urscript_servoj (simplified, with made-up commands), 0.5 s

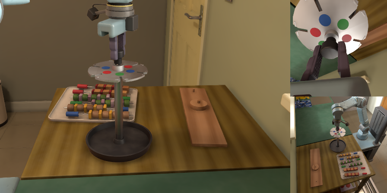R joints -4 18 27 71 -45 113 21, 500 181 276, 0 0 -100, 48 88 0, 30. Torso joints 510. Base. Camera 473 -604 510, 11 90 -42, 99 -11 2
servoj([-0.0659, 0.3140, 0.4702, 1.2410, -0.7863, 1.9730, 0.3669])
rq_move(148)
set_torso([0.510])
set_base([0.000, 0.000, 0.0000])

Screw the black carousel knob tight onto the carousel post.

servoj([-0.1373, 0.3123, 0.3295, 1.2323, -0.7558, 1.9745, 1.3601])
rq_move(255)
set_torso([0.511])
set_base([0.000, 0.000, -0.0001])
